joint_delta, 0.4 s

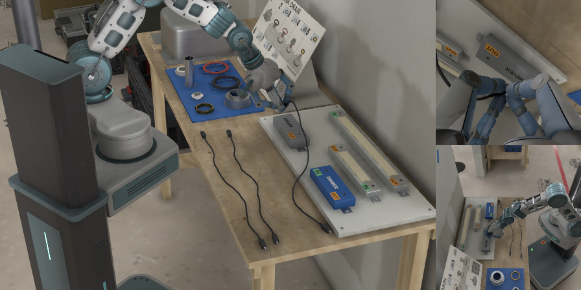R joints -75 112 32 101 1 19 -84, 524 -156 120, 37 -30 -88, 67 74 3, 6, tips 0 -17 154, 8 0 150, 0 8 150, -16 0 154. Torso joints 582. Base. Camera -936 -1148 1092, 65 55 -53, 63 -77 -2

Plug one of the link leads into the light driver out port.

R464441559472707402393494t500528481i468500471m500468471r541500465 T498
